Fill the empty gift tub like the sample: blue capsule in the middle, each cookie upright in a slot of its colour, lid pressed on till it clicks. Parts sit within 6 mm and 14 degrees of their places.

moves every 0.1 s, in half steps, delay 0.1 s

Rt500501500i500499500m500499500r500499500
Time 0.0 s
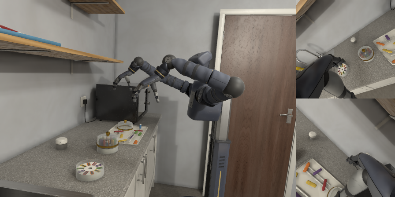C508 R451533592500600500400500501096t515488623i521606624m504606625r487607622l472604602e513504662 L494536493500600500600500500096t515512623i521394624m504394625r487393622l472396602e588513461

R500494500t500509501i500491501m500491500r500491500l500493504
R500484500t500511501i500487501m500488500r500488500l500491505
R500484500t500515501i500486501m500488500r500488500l501491504
R503492501t500513500i500488500m500488500r500488500l501490504
R501498502t500512500i500489500m500488500r500488500l500492503
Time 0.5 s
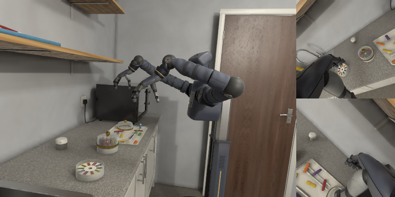C508 R451530592500600500400500501075t515502624i521591626m504593625r488594622l472595607e513503661 L494537493500600500600500500096t515512623i521394624m504394625r487393622l472396602e588513461

Rt500513500i500489500m500488500r500488500l500487502
Rt500512500i500488500m500488500r500488500l500488500
Rt500510500i500488500m500488500r500488500l500490499
Rt500509500i500494500m500489500r500490500l500491499
Rt500502500i500495500m500495500r500495500l500495500
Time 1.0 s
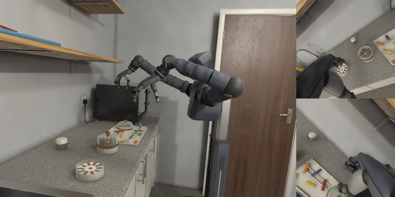C508 R451530592500600500400500501039t515519624i521572626m504574625r488574622l472577609e513503661 L494537493500600500600500500096t515512623i521394624m504394625r487393622l472396602e588513461

Rt500503500m500497500r500497500l500496500
Rt500501500 L501498502
R500502500t501508498i500495499m500497499 L501494502
Rt500501500i500499500m500499500e497494503 L500486500e500488500
Rt500501500i500501500e496488506 L500480500e499480498
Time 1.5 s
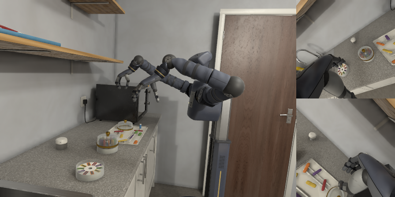C508 R451530592500600500400500501027t516526624i521567625m504569625r488570622l472572609e513503661 L494536493500600500600500499096t515512623i521394624m504394625r487393622l472396602e588513461

Rt499498501e495484509 L500474500e499474498
Re495484509 L501470502e500470500
Re495482509 L501464502e500466500
Re495480509 L500462500e500462500
Re495478509 L500460500e500460500
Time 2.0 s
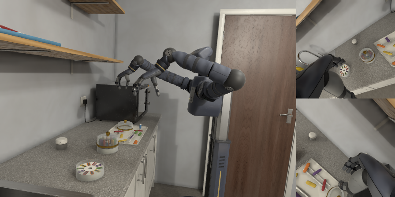C508 R451530592500600500400500501030t515524625i521569625m504569625r488570622l472572609e512499663 L494527493500600500600500499096t515512623i521394624m504394625r487393622l472396602e588505461

Re495478509 L500460500e500460500
Re494480507 L501460502e500460500
Re496480506 L500464500e500464500
Re496482506 L500468500e500468500
Re497486503 L500472500e500472500
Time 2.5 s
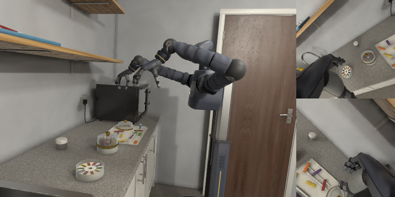C508 R451530592500600500400500501030t515524625i521569625m504569625r488570622l472572609e511493665 L494517493500600500600500500096t515512623i521394624m504394625r487393622l472396602e588494461

R500498500e499488503 L500476500e500478500
Re499492503 L500484500e500484500
hold
L501496502
hold
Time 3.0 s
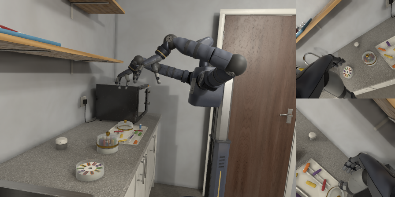C508 R451530592500600500400500501030t515524625i521569625m504569625r488570622l472572609e510490666 L494513493500600500600500500096t515512623i521394624m504394625r487393622l472396602e588489461

hold
L502500499
hold
B500500502
B500500508
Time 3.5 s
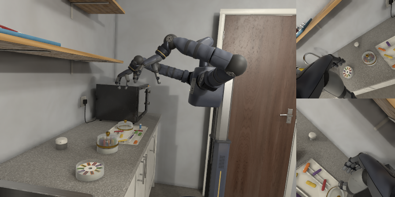C508 R451530592500600500400500501030t515524625i521569625m504569625r488570622l472572609e510490666 L495513493500600500600500500096t515512623i521394624m504394625r487393622l472396602e588489461

B500500516
B500500525
R503498497 B500500532
L503500497 B500500540
B500500546
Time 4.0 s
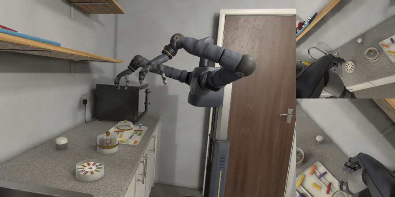C508 R452530579500600500400500492030t515524625i521569625m504569625r488570622l472572609e506490659 L503513484500600500600500508096t515512623i521394624m504394625r487393622l472396602e598489460

R501500497 B500500553
L502498499 B500500558
B500500564
B500500569
R502498499 B500500574
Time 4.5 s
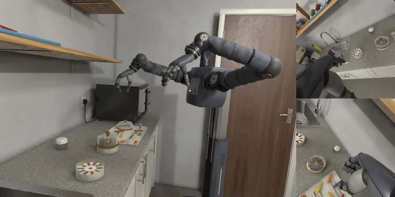C508 R460530546500600500404500471030t515524625i521569625m504569625r488570622l472572609e495490637 L530512465500600500596500529096t515512623i521394624m504394625r487393622l472396602e626490461

B500500577
L503500501 B500500579
L503500501 B500500581
B500500583
B500500584
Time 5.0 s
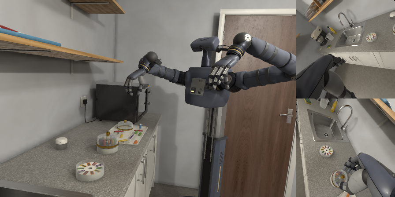C508 R481530505500600500417500444030t515524625i521569625m504569625r488570622l472572609e489490603 L573513448500600500583500556096t515512623i521394624m504394625r487393622l472396602e664490473

B500500584
B500500583
B500500581
B500500578
B500500575
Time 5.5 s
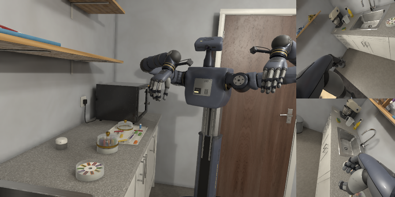C508 R516530471500600500438500422030t515524625i521569625m504569625r488570622l472572609e493490566 L621513445500600500562500579096t515512623i521394624m504394625r487393622l472396602e700490497

B500500571
B500500566
B500500560
L498498501 B500500555
B500500549
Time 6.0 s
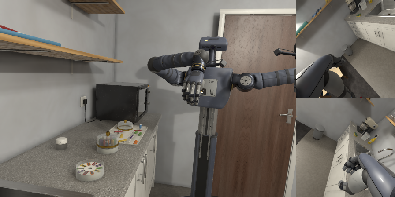C508 R550530453500600500460500409030t515524625i521569625m504569625r488570622l472572609e505490538 L658513453500600500540500592096t515512623i521394624m504394625r487393622l472396602e723490524

B500500542
R496500501 L496500501 B500500534
L496500500 B500500527
B500500519
B500500511
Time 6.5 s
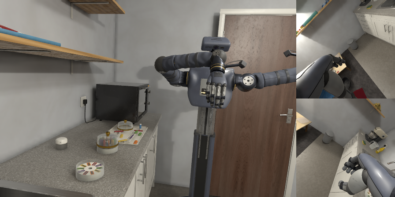C508 R570530446500600500472500404030t515524625i521569625m504569625r488570622l472572609e515490523 L677513462500600500527500596096t515512623i521394624m504394625r487393622l472396602e732490542

R496500500 L497500499 B501500504
B506500500
B515500499
B525500500
B534500500
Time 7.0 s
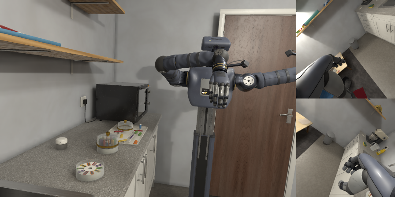C508 R571529443500600500474499404030t515524625i521569625m504569625r488570622l472572609e515490519 L678512460500600500526501597096t515512623i521394624m504394625r487393622l472396602e733489542

R498506490 B542500500
L497502493 B549500499
B555500500
B561500500
B565500500
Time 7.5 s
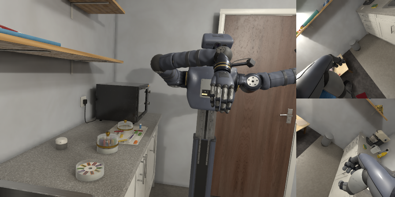C508 R564530418500600500474500404030t515524625i521569625m504569625r488570622l472572609e509490496 L670512434500600500526500597096t515512623i521394624m504394625r487393622l472396602e726489519

B567500500
B569500500
B569500500
B568500500
B565500500
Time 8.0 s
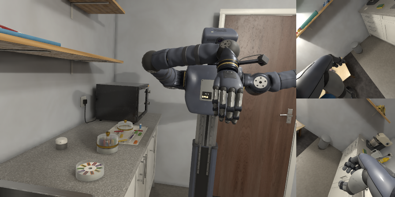C508 R554530381500600500474500404030t515524625i521569625m504569625r488570622l472572609e499490461 L661513398500600500526500597096t515512623i521394624m504394625r487393622l472396602e717489484

B562500499
B557500499
B551500500
B543500500
B535500500
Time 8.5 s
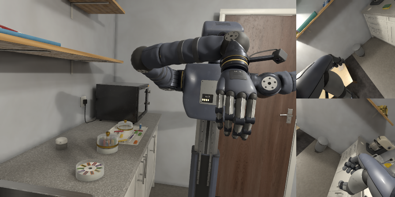C508 R546531351500600500474500404030t515524625i521569625m504569625r488570622l472572609e491490430 L652513367500600500526500597096t515512623i521394624m504394625r487393622l472396602e708489453

B526500500
B517500500
B508500500
B502500497
B499500490
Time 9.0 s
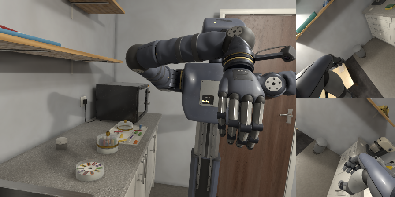C508 R543531341500600500473500404030t515524625i521569625m504569625r488570622l472572609e487490418 L649513357500600500526500596096t515512623i521394624m504394625r487393622l472396602e705489440

B499500480
R496500500 B500500470
B500500462
R493502499 B500500455
R496500501 L496500500 B500500448
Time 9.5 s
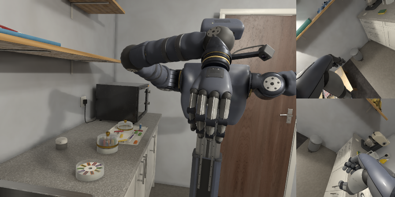C508 R528530346500600500464500407030t515524625i521569625m504569625r488570622l472572609e481490426 L636513352500600500536500593096t515512623i521394624m504394625r487393622l472396602e700489430

B500500441
R499498503 B500500435
L496498501 B500500430
B500500425
R496500501 B500500422
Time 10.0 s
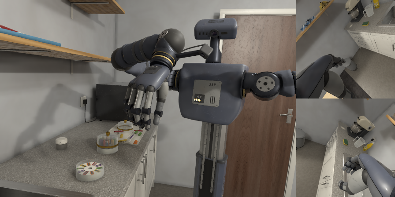C508 R494530362500600500443500418030t515524625i521569625m504569625r488570622l472572609e468490449 L600512342500600500557500582096t515512623i521394624m504394625r487393622l472396602e682488404

B500500419
B500500418
B500500417
B500500418
B500500419
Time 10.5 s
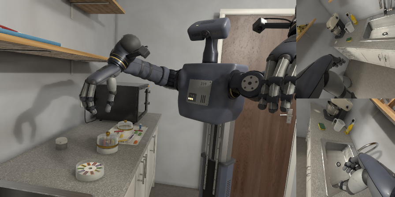C508 R458530394500600500421500439030t515524625i521569625m504569625r488570622l472572609e460490485 L553512343500600500579500561096t515512623i521394624m504394625r487393622l472396602e651488377

B500500422
B500500426
B500500430
B500500435
R502500499 B500500441
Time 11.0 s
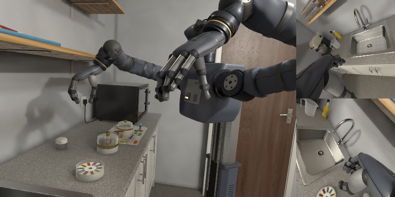C508 R435530432500600500407500464030t515524625i521569625m504569625r488570622l472572609e462490519 L512512356500600500593500536096t515512623i521394624m504394625r487393622l472396602e614488361

L502500499 B500500448
B500500455
L504500499 B500500463
R503498497 B500500472
B500500480
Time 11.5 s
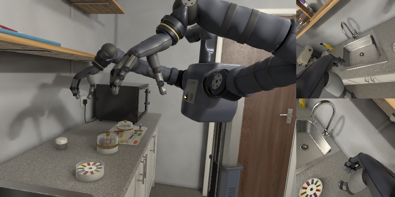C508 R427530457500600500402500481030t515524625i521569625m504569625r488570622l472572609e469490540 L489512369500600500598500520096t515512623i521394624m504394625r487393622l472396602e589489357

B500500489
R501500497 L503500497
hold
hold
hold
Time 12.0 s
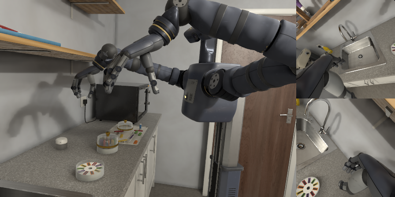C508 R426530461500600500401500483030t515524625i521569625m504569625r488570622l472572609e471490544 L486512371500600500599500517096t515512623i521394624m504394625r487393622l472396602e584489356

hold
hold
R521500504
R546500507
R572498512
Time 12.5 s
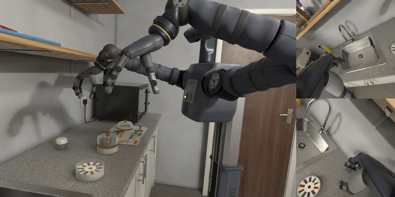C508 R429530461500600500401500483030t515524625i521569625m504569625r488570622l472572609e471490544 L486513371500600500599500517096t515512623i521394624m504394625r487393622l472396602e584489356

R591498517
R603498521
R610500521
R606500518
R597500515
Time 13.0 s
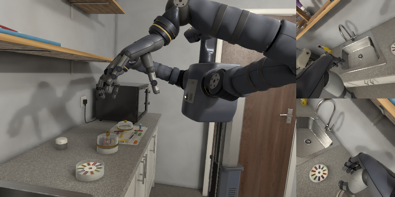C508 R457530466499600500401499483030t515524625i521569625m504569625r488570622l472572609e472486551 L486512371500600500599500517096t515512623i521394624m504394625r487393622l472396602e584489356

R579500514
R558500509
R530500505
R510500503
hold
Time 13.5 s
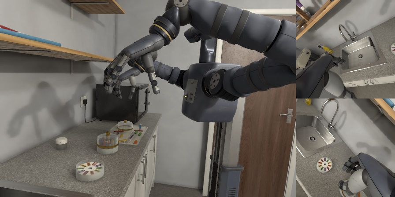C508 R470530468500600500401500483030t515524625i521569625m504569625r488570622l472572609e473484551 L486512371500600500599500517096t515512623i521394624m504394625r487393622l472396602e584489356

hold
B499500500
R500500500 B490500500
B475500500
B461500500
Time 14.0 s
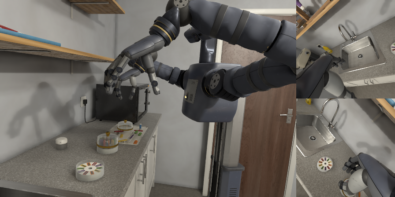C508 R472531469501600500401501483030t515524625i521569625m504569625r488570622l472572609e474484551 L487513371501600500599499517096t515512623i521394624m504394625r487393622l472396602e585489356

B454500500
B454500501
B463500501
B479500500
hold
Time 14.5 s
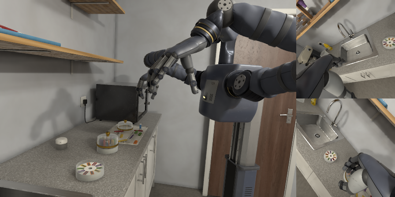C508 R497529473499600500401499483030t515524625i521569625m504569625r488570622l472572609e496484555 L513511376499600500599501517096t515512623i521394624m504394625r487393622l472396602e607489360

hold
hold
hold
hold
hold
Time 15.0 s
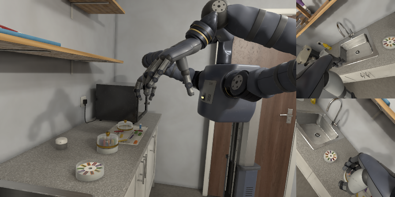C508 R494530472500600500401500483030t515524625i521569625m504569625r488570622l472572609e497484555 L510513375500600500599500517096t515512623i521394624m504394625r487393622l472396602e608489360

hold
hold
hold
hold
hold
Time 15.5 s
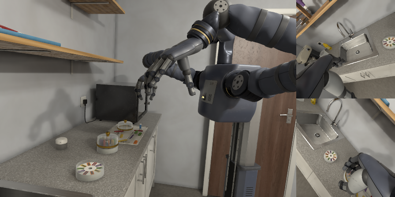C508 R494530472500600500401500483030t515524625i521569625m504569625r488570622l472572609e498484555 L510513375500600500599500517096t515512623i521394624m504394625r487393622l472396602e608489360

R507500501499500498500
R506504498496502495500
R505508496494504491500
R509510496493506488500
R515510494489508483500e498508505
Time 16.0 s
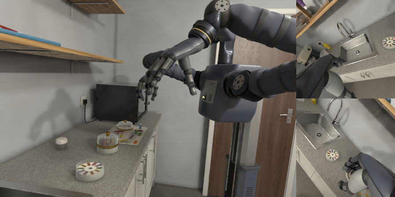C508 R496531472505600497401504485030t515524625i521569625m504569625r488570622l472572609e497485555 L510513375500600500599500517096t515512623i521394624m504394625r487393622l472396602e609489360

R523512493487510479500e499508507
R527512491486512476500e497512508
R528514489484516472500e495518509
R530512488483518468500e495522509
R533512487481520463500e496524510
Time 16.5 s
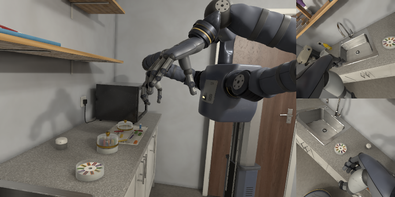C508 R504535469525595482403525495030t515524625i521569625m504569625r488570622l472572609e496488557 L511512375500600500599500517096t515512623i521394624m504394625r487393622l472396602e609489360

R538508487481524458500e496526510
R542504485481528454500e496528510
R543500485482530449500e496528517
R543494483483532447500
R543488483483536442500
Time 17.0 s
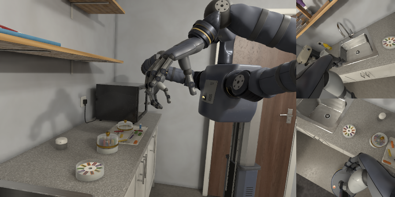C508 R516535463554572457423563510030t515524625i521569625m504569625r488570622l472572609e495495560 L511512375500600500599500517096t515512623i521394624m504394625r487393622l472396602e609489360

R543482483485540435500e498542516
R539474484487542430500e500536517
R533466485492544426500e501536519
R526460485496544420500e501544519
R521454487498544415500e503546518
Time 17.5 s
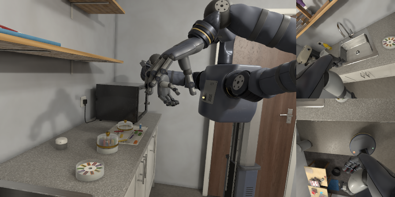C508 R526526457562527426483596520030t515524625i521569625m504569625r488570622l472572609e495506565 L511513375500600500599500517096t515512623i521394624m504394625r487393622l472396602e609489360

R511448489503546410500
R497446493507544405500
R486442497511542399500
R475442502515540393500
R464442506517536387500
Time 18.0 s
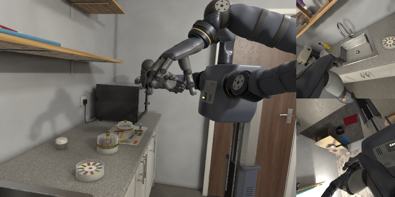C508 R525510454530489405571569514030t515524625i521569625m504569625r488570622l472572609e496518571 L511512375500600500599500517096t515512623i521394624m504394625r487393622l472396602e609489360

R450446509519530382500
R438452517519524376500
R427456521517520370500
R420458526514514369500e526556526
R418462531509508371500
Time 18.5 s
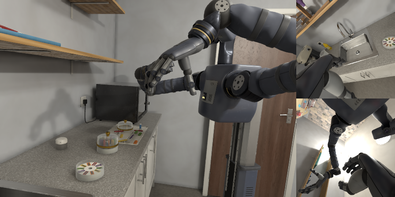C508 R507497458493496400592461495030t515524625i521569625m504569625r488570622l472572609e501530579 L510512375500600500599500517096t515512623i521394624m504394625r487393622l472396602e609489360

R417466534502506376500
R419472535498504382500
R424482535496502387500
R429494533497500391500
R440510533499496395500
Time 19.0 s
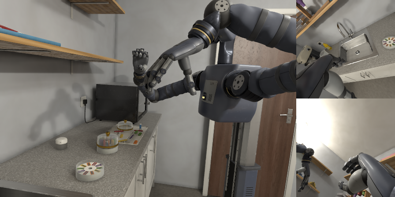C508 R486490467492507401504400492030t515524625i521569625m504569625r488570622l472572609e508542585 L511512375500600500599500517096t515512623i521394624m504394625r487393622l472396602e609489360

R447526534500494399500
R456542541502494402500e535534523
R463558554503494412500e545538531
R468574569506498424500e557536544
R476582585511500435500e567530555
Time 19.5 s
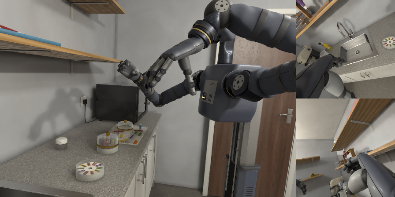C508 R473501479506510401425435489030t515524625i521569625m504569625r488570622l472572609e517551591 L510513375500600500599500517096t515512623i521394624m504394625r487393622l472396602e609489360

R488584598512500445500e577520564
R505578599514498455500e581508567
R524566596518496465500e581496567
R538542588523494482500e573490557
R537512580528496506500e558490541
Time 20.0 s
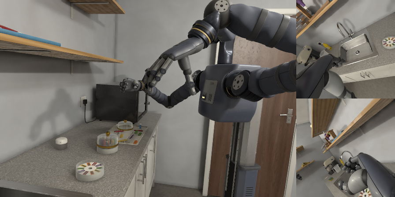C508 R474522505513520403405475482030t515524625i521569625m504569625r488570622l472572609e537555608 L510512376500600500599500517096t515512623i521394624m504394625r487393622l472396602e608489360

R527492573535500527500e544494528
R522484571539504538500e535496518
R518484571541506542500e532498515
R517486573542506541500e529496514
R519486574544506539500e529494514
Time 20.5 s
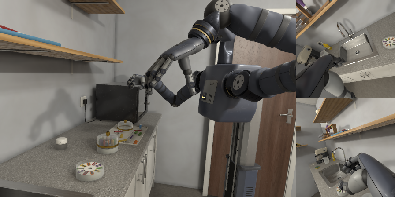C508 R481522526501553415413458473030t515524625i521569625m504569625r488570622l472572609e550553616 L510513375500600500599500517096t515512623i521394624m504394625r487393622l472396602e609489360

R520488576545508536500e529494514
R522490577547508535500e529492514
R522492577549508532500e529490514
R524492576550510527500e527488513
R524492576549510525500e527488513
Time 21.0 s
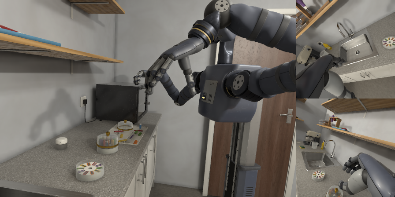C508 R486520547475581446425449458030t515524625i521569625m504569625r488570622l472572609e559551620 L511512375500600500599500517096t515512623i521394624m504394625r487393622l472396602e609489360

R526490576548508524500e527488513
R530492574549508519500e529486512
R531496572545510514500e530490511
R535508566535510507500e539498506
R536522557522510495500e548506502
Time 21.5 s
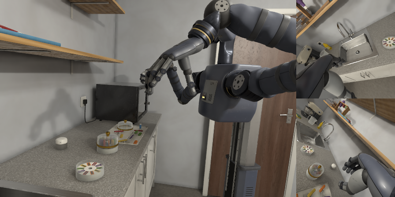C508 R494520569458590486430458443030t515524625i521569625m504569625r488570622l472572609e567549623 L511513375500600500599500517096t515512623i521394624m504394625r487393622l472396602e608489360

R536534546508510488500e557510497
R536540537500510485500e561512495
R537542533497510482500e562508492
R535538529497508482500e560502493
R537534528498508484500e560498493
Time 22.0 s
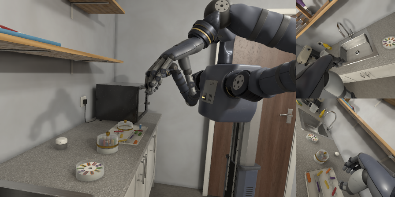C508 R505530580468595493420470448030t515524625i521569625m504569625r488570622l472572609e582551621 L511512375500600500599500517096t515512623i521394624m504394625r487393622l472396602e609489360

R539530527498510484500e558496494
R538526526498510486500e555490491
R538524524500510485500e553488492
R537520522501508487500e548484491
R534516521501508487500e547484494
